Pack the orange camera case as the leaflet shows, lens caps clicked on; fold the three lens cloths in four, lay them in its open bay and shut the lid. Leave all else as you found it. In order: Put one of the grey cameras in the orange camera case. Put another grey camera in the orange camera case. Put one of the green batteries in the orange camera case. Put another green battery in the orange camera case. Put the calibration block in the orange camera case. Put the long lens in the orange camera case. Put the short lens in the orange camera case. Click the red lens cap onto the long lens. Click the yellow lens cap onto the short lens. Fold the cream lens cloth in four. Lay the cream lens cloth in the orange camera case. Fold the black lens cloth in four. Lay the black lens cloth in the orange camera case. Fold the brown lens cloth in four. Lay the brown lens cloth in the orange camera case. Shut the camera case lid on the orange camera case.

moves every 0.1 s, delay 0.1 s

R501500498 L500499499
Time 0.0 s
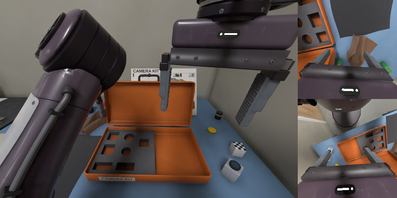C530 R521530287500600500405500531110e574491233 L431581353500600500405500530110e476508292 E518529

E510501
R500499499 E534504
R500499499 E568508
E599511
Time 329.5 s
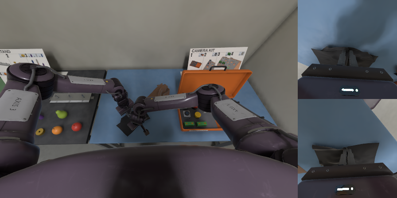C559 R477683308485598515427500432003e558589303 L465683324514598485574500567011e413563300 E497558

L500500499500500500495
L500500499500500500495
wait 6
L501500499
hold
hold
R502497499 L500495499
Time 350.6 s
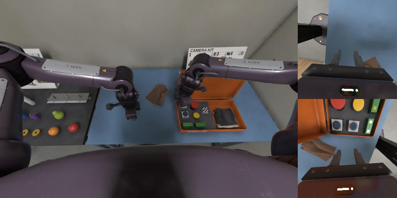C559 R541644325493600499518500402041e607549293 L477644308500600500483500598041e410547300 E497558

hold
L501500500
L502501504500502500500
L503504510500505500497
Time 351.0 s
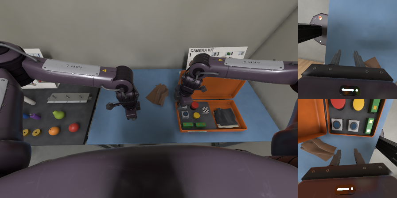C559 R541644325493600499518500402041e606549293 L477644308500600500483500599041e410547300 E497558

L504506517500509499500
L506508523500511499500
R499499499 L509510528500513499500
L510511532500515498500
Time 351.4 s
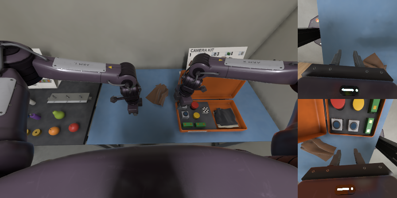C559 R542644325493600499518500402041e607549293 L480648317501600499497501600038e414548301 E497558

L510512534500516498500
L511512534500516499497e526502509
L511512533500516499500
L510511534501516498500
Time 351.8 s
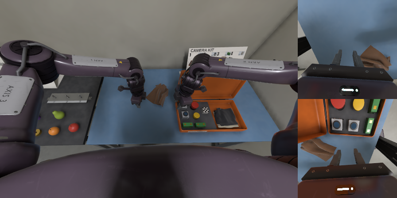C559 R541644325493600499518500402041e607549292 L486654335503600498525502597035e426550305 E497558

L510512533501516498500
L510512534500516498500
L510512534500516499500
L510511531501515499497
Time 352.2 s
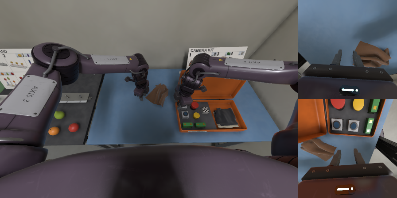C559 R541644325493600499518500402041e607549292 L490660350504600496548501588035e440554307 E497558

L506506518501509499500e525515499
L501501505501503499497e505518498
L498499499501500500497e500519498
L497499498500500500497e500518496
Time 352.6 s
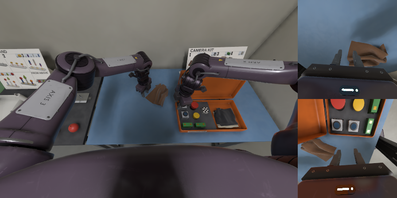C559 R541644325493600499518500402041e606549292 L492662356505600496555500583032e444561306 E497558

L498499498e501518496
Le502518496
Le504517496
Le503516495
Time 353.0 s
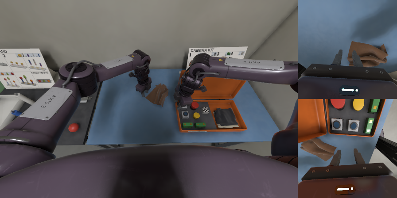C559 R541644325493600499518500402041e606549292 L492662356505600496556500583032e444568305 E497558

Le504516495
Le505515495
Le506514495
Le506513495
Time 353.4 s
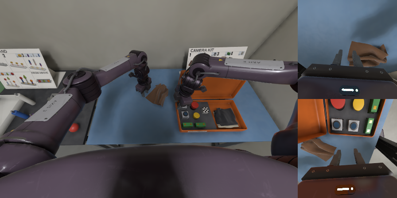C559 R541644325493600499518500402041e606549292 L492662356505600496556500583032e444575303 E497558

Le506513494
Le507511495
Le507511495
L500502501500501500500
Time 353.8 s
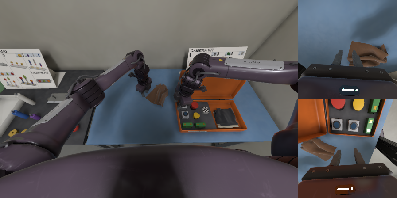C559 R541644325493600499518500402041e606549292 L492662356505600496556500583032e445581300 E497558

L503508506500503500500
L506512511501506499500
L507513513501507499500e543483499
L506514510501505500500e544482497
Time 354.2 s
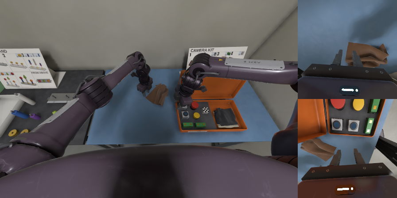C559 R541644325493600499518500402041e607549292 L494666360506600496561500579032e452579301 E497558

L506518502501504500500e524494496
L504517500501503500500e504507496
L502514501500502500500e499511496
L501510500
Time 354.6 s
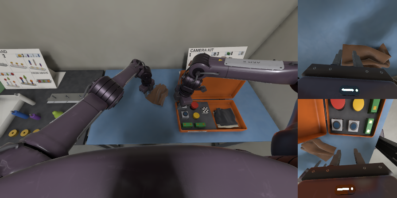C559 R541644325493600499518500402041e606549292 L497675363505600495566500575032e463577299 E497558

L500505498
hold
hold
hold
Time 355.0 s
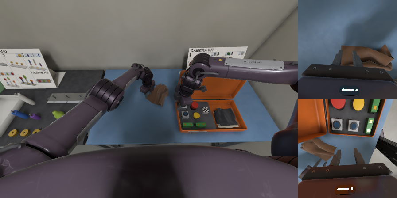C559 R541644325493600499518500402041e606549292 L498677363505600495566500575032e463579298 E497558

hold
hold
L498502497
L497506497
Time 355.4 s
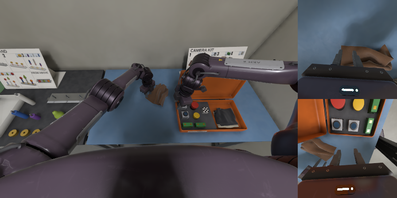C559 R541644325493600499518500402041e606549292 L498677364505600495566500575032e463579298 E497558

L497507497e497511496
L497507498e497512495
L497507497e499510495
L498505497e500507496
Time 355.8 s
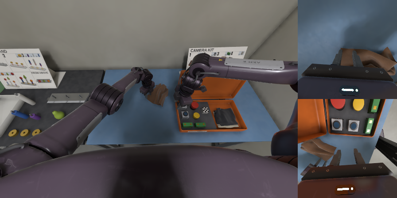C559 R541644325493600499518500402041e606549292 L497681364505600495566500575032e462583297 E497558

L498502497e501504498
Le501502499
hold
hold
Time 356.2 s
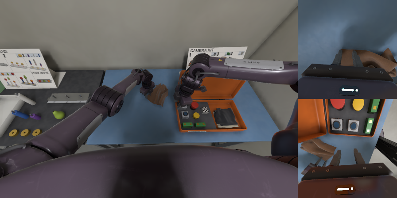C559 R541644325493600499518500402041e606549293 L497682365505600496566500575032e462584296 E497558

L498501496500500500493
hold
hold
hold
hold
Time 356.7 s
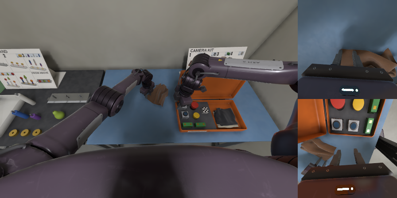C559 R541644325493600499518500402041e606549293 L497682365505600496566500575032e462584296 E497558

L498501495500500500497
hold
hold
hold
